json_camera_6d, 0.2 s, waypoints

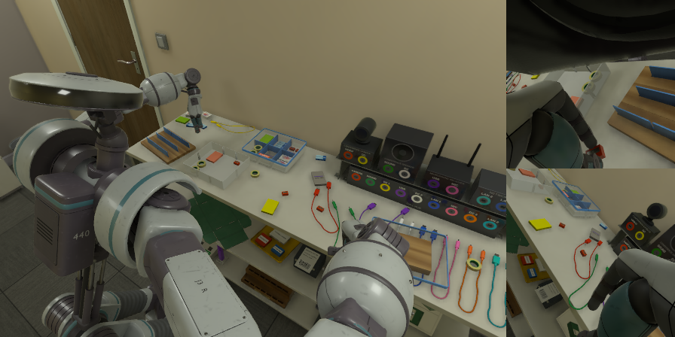R 275 251 886, 6 76 65, 10 -65 75, 19, tips 21 31 153, 23 86 155, 9 55 93. L -290 -210 1596, 5 76 65, -28 -62 74, 2, tips 21 -41 153, 24 -73 155, 9 -54 86. Base. Camera 943, -5 -76 -65
{"right": {"position": [0.275, 0.251, 0.886], "rotation": [-0.994, -0.018, 0.110, 0.095, -0.652, 0.752], "gripper": 0.019, "thumb": [0.021, 0.031, 0.153], "index": [0.023, 0.086, 0.155], "middle": [0.009, 0.055, 0.093]}, "left": {"position": [-0.290, -0.210, 1.596], "rotation": [-0.959, 0.217, -0.185, -0.281, -0.616, 0.736], "gripper": 0.002, "thumb": [0.021, -0.041, 0.153], "index": [0.024, -0.073, 0.155], "middle": [0.009, -0.054, 0.086]}, "base": [0.000, 0.000, 0.000]}

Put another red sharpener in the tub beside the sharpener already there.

{"right": {"position": [0.274, 0.251, 0.886], "rotation": [-0.994, -0.018, 0.110, 0.095, -0.652, 0.752], "gripper": 0.019, "thumb": [0.022, 0.031, 0.153], "index": [0.022, 0.085, 0.155], "middle": [0.008, 0.055, 0.093]}, "left": {"position": [-0.270, -0.207, 1.568], "rotation": [-0.876, 0.343, -0.339, -0.479, -0.549, 0.685], "gripper": 0.000, "thumb": [0.022, -0.045, 0.152], "index": [0.025, -0.068, 0.154], "middle": [0.008, -0.054, 0.087]}, "base": [0.000, 0.000, 0.000]}
